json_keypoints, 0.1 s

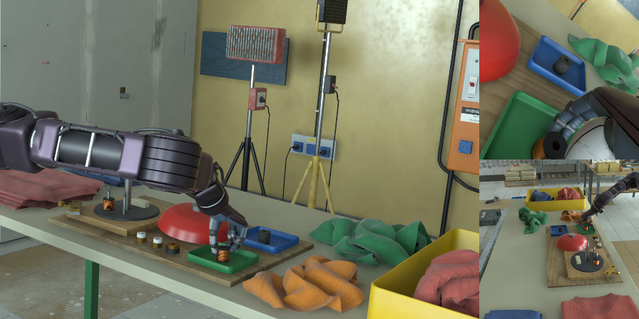R 457 -372 42, 2 7 -100, 95 -32 0, 25, tips 13 19 105, 20 57 106, 5 57 105, -9 34 55, -18 33 50. Base. Camera -644 -1062 505, 84 51 -20, 53 -84 7
{"arm": {"points": [453.7, -379.7, 162.0, 435.2, -364.6, 42.3, 478.2, -379.0, 42.4], "thumb": [12.7, 19.0, 104.7], "index": [19.7, 56.8, 105.8], "middle": [5.1, 57.2, 105.3], "ring": [-8.6, 33.8, 55.4], "little": [-18.3, 33.3, 49.8]}, "base": [0.0, 0.0, 0.000]}

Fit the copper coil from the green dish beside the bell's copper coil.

{"arm": {"points": [453.7, -379.8, 162.1, 443.6, -367.4, 42.4, 469.9, -376.2, 42.5], "thumb": [12.7, 24.0, 104.7], "index": [19.6, 49.8, 105.8], "middle": [5.1, 52.2, 105.3], "ring": [-8.7, 33.8, 54.9], "little": [-17.9, 33.4, 49.3]}, "base": [0.1, 0.0, 0.000]}
